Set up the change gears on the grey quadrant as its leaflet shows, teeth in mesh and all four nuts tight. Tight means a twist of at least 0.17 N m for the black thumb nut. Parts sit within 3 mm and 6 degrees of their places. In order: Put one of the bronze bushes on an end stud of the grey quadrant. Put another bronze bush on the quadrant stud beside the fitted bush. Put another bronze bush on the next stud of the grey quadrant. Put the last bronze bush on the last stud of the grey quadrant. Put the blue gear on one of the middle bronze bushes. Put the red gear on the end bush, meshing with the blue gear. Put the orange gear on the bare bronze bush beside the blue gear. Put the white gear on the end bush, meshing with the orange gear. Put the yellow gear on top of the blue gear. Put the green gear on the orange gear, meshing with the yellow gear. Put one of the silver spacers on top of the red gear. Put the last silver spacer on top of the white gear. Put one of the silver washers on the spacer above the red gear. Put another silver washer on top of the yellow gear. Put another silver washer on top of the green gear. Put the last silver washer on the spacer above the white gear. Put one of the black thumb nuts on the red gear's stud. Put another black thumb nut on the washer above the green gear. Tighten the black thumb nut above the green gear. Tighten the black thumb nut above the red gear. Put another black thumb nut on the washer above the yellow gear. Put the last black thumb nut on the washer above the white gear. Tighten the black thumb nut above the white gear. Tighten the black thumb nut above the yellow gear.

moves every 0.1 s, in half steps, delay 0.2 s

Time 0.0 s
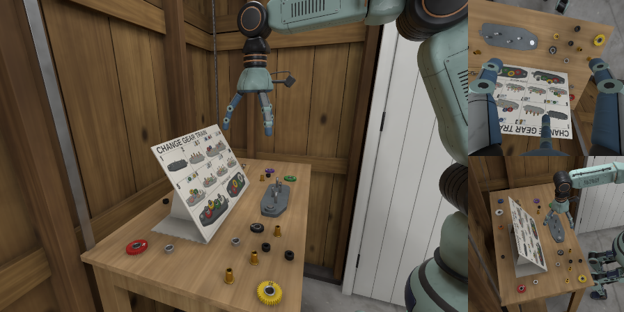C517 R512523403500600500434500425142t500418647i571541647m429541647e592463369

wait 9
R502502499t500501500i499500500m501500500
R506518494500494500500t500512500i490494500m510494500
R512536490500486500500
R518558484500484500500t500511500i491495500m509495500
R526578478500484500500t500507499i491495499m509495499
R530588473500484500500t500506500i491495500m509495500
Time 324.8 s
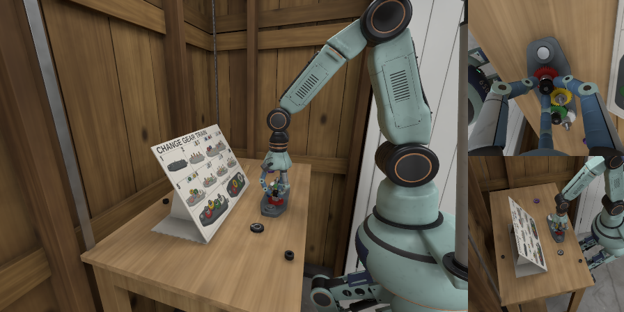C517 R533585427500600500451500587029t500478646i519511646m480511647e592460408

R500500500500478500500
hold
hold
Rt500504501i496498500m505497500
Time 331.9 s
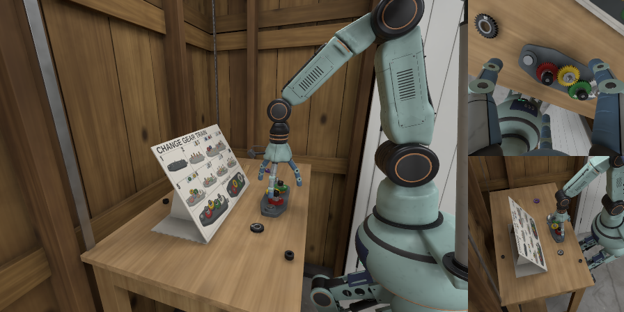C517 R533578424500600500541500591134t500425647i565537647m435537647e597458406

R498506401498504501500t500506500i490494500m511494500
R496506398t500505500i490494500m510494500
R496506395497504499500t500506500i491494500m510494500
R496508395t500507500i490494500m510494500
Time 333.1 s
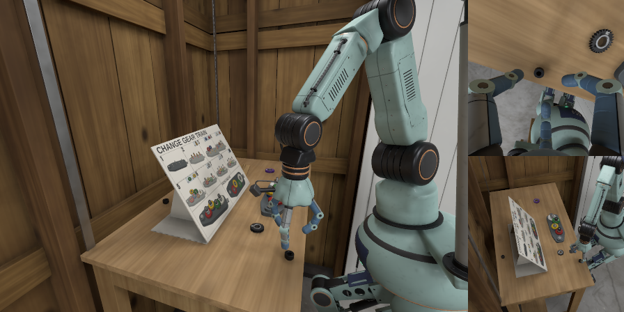C517 R531585366500600501548499588059t500454646i528516635m472516635e584462397

Rt500512491i496498499
Rt500509495
Rt500507498
hold
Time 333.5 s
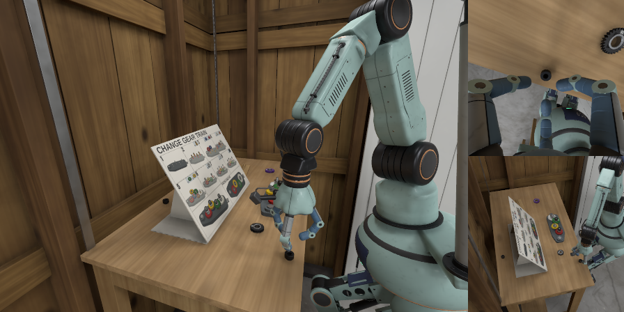C517 R531587364500600500548500588037t500470634i522513633m479512633e583462397

Rt500497501i494496497m505496497
Rt500502500i500499500m500499500
R500504500
R498520501t500504499
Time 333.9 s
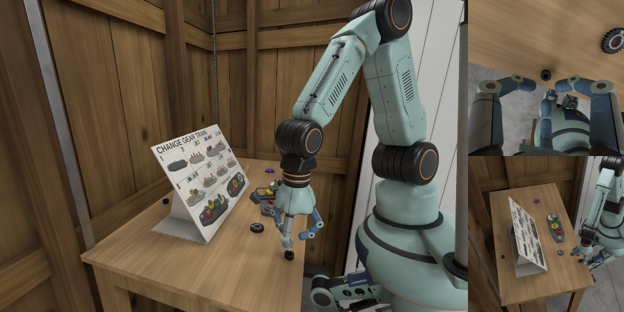C517 R531587364500600500548500588032t500474633i520512632m480512632e583462397

R497536502i501501501
R497548502
R498552501
R500542500
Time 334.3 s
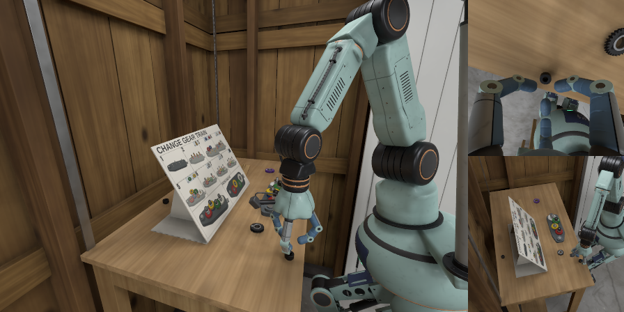C517 R530592364500600500548500588031t500476633i520511633m480511632e578465395

R500526500
R500512500
hold
hold
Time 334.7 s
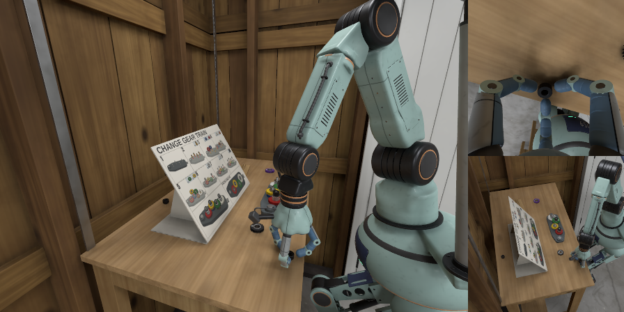C517 R530600365500600500548500588031t500476633i520512633m480511632e574467393

Rt500505500i495497500m504498500
hold
Rt500505500m504498500
Rt500504500i496498500m504498500
Rt500499500i499499499m501500500
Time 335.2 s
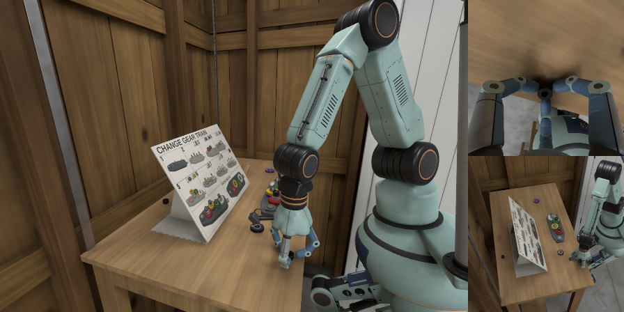C517 R530600364500600500548500588023t500480633i517509633m483510632e574467393

Rt500502498i494497496m505497497
Rt500505496i490494493m509495494
Rt500507495m509495493
Rt500507496m509495494
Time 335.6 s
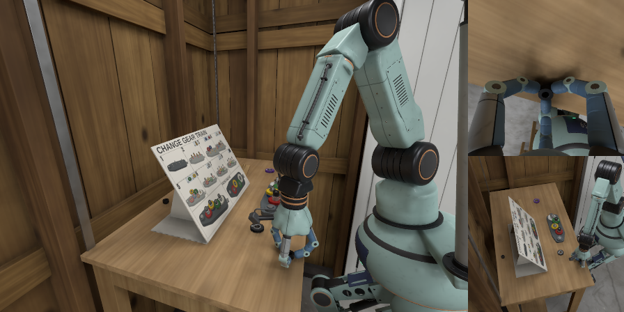C517 R530600364500600500548500588019t500481632i515508632m485508632e574467393

Rm508496495
Rt500506497i492495495m508496496
hold
Ri493495496m507496496
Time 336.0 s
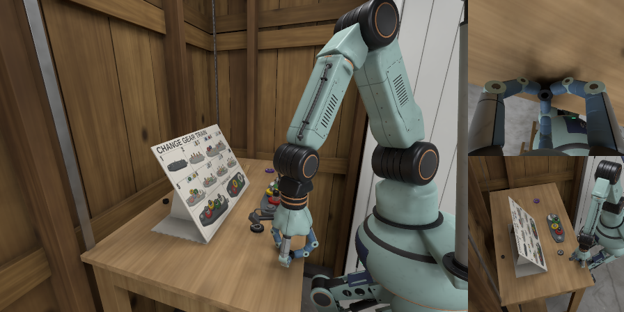C517 R530600364500600500548500588017t500482631i514508632m486508631e574467393

Rt500505498i493496496
Rm507497496
Ri494496496m506497496
Rm506497497
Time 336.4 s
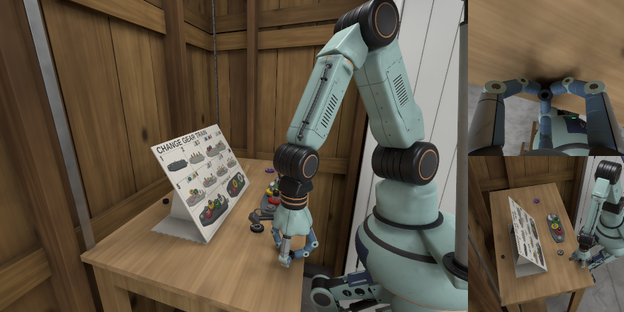C517 R530600364500600500548500588018t500482632i514508632m486508632e574467393

Rt500504498i494496497
R500492500i495496497m505497497
R501482502
R501470504500502500500
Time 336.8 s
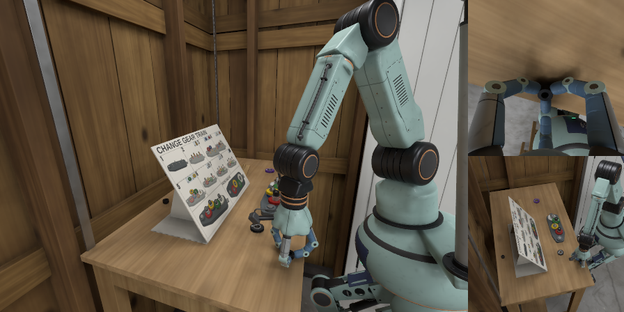C517 R530600364500600500548500588018t500482632i514508632m485508632e574467393

R500462512500504500500
R501458535500506500500i495497497
R502458558
R502466573500504500500
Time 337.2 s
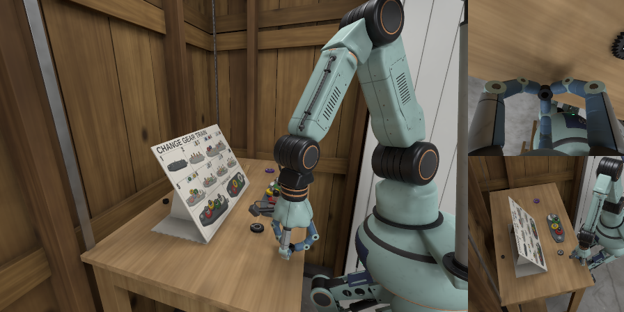C517 R530593366500600500550500587018t500482632i514508632m485508632e581464397

R504474579502504499500
R503480582502504499500i494496496
R502484584500504500500t500505497m506496496
R502486584500504500500
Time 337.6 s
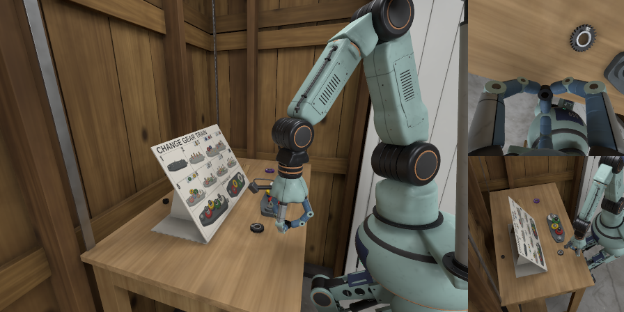C517 R531586382500600500553500585018t500482632i514508632m485508632e589460403

R503488586503504501500
R502488584503504501500
R504486583502504499500
R502486584502504499500
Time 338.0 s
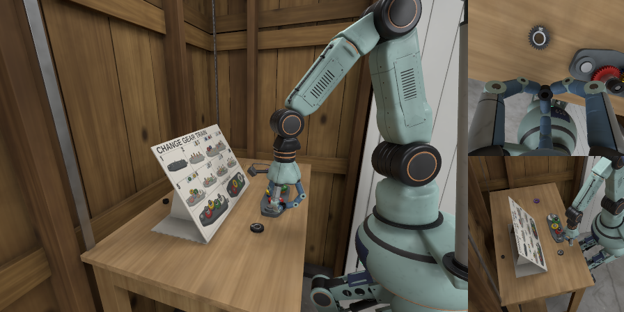C517 R532583401500600499555501583018t500482632i514508632m485508632e595459406

R502488584502504499500
R502488584503504501500
R501486583503504501500
R502488580502504499500
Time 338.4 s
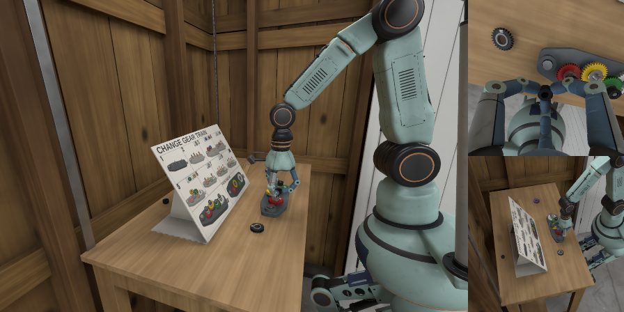C517 R533580419500600499558501582018t500482632i514508632m485508632e596459407

R501490571502504499500
R502492554502504499500
R502494539503504501500
R501496521
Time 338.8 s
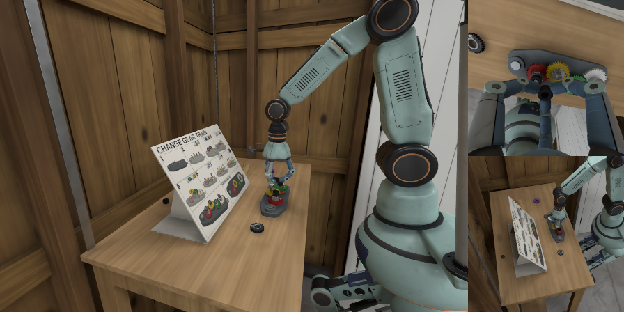C517 R533578434500600499560501580018t500482632i514508632m485508632e595459408

R500498507
R500500500502500499500
hold
hold
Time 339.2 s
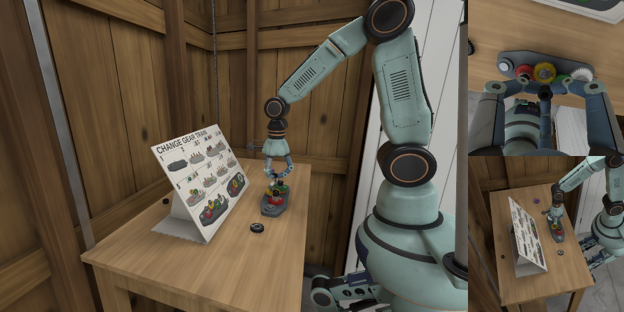C517 R534577439500600500561500579018t500482632i514508632m485508632e594459409

Ri494495496
hold
hold
R497508499
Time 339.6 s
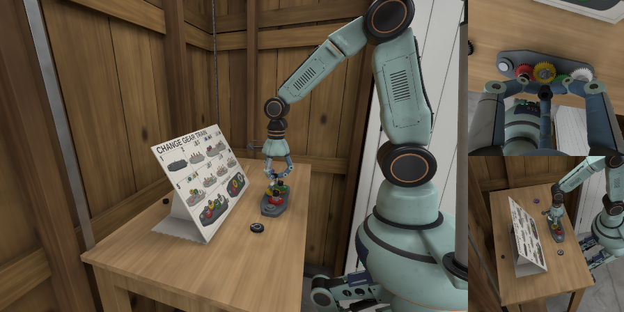C517 R534577439500600500562500579018t500482632i514508632m485508632e594459409

R494518499
R494526499
R497530499
R500524500
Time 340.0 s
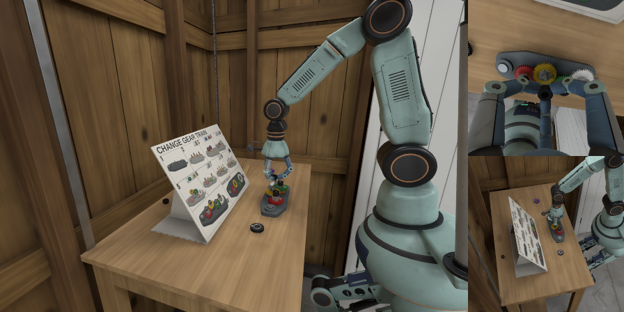C517 R533580439500600500562500579018t500482632i514507632m485508632e592460410

R502518499
R500512500
R500510500
R500510500
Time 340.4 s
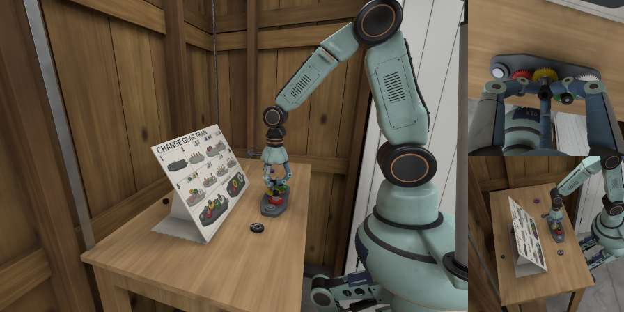C517 R533585439500600500561500579018t500482632i514507632m485508632e589461411

R500512500
R500510500
R500508500
hold
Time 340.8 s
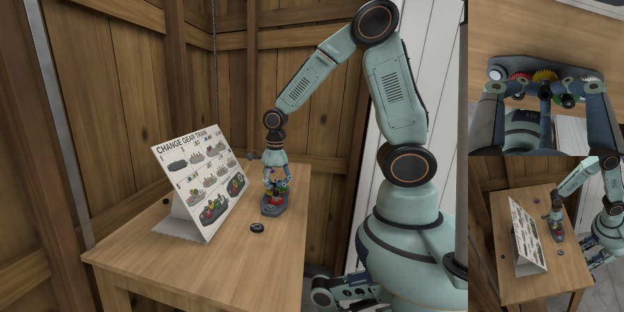C517 R533587439500600500562500579018t500482632i514507632m486507632e587462412

hold
Rt500504498i495496497m505497498
Rt500501499i498499499m502499499
Rt500499500i501500500m499500500
Rt500497500i503502500m497502500
Rt500495500i504502500m496502500
hold
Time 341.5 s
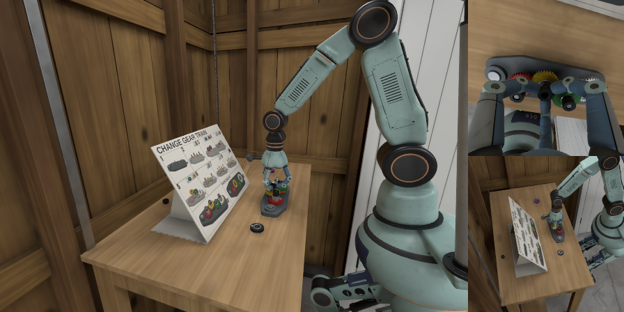C517 R533587439500600500562500579021t500481632i516508632m484508631e587462412

Rt500498500i503502500m497502500
Ri502502500
Rt500500501m498502501
R500498500
R500494500
